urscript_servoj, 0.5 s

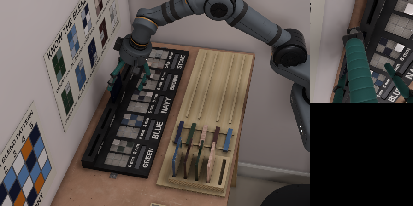R joints 45 -39 45 72 -19 49 30, 724 -193 107, 36 -11 -93, -67 -72 -17, 117. Torso joints 748. Base. Camera 562 1156 1309, 3 -71 -70, -100 2 -6
servoj([0.7914, -0.6827, 0.7813, 1.2580, -0.3295, 0.8484, 0.5189])
rq_move(23)
set_torso([0.748])
set_base([0.000, 0.000, 0.0000])

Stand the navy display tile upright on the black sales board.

servoj([0.8007, -0.6957, 0.7986, 1.2802, -0.3221, 0.8003, 0.5438])
rq_move(34)
set_base([0.000, 0.000, -0.0002])
